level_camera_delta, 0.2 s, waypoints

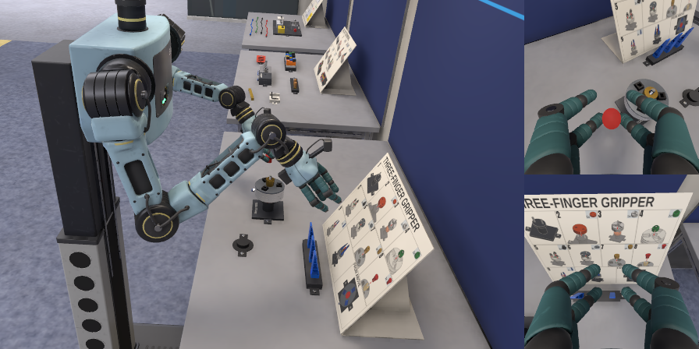R 189 576 906, 69 73 -1, -1 0 -100, 28, tips 19 -22 131, 19 22 131, -19 22 131, -19 -22 131. L 73 677 1306, 62 68 -39, -54 1 -84, 38, tips 18 27 131, 19 -28 131, -19 -17 130, -19 17 130. Base. Camera 837, 3 50 87, 100 -6 0

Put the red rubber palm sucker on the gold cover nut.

R500500500500499501499i500501499m500501499r500500500 L500480440499518499499t500500500i500500500m500510496r500489496 B500500500
